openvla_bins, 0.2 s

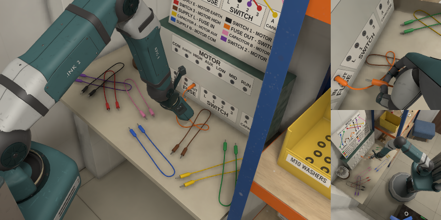R 52 -16 1226, -8 -15 99, 63 76 17, 0, tips 18 35 107, 19 56 108, 6 45 63. Base. Camera 1717, 1 -72 -70

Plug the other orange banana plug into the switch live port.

142 122 134 124 135 171 2 128 128 128 128 128 128 128 128 128 128 128 128
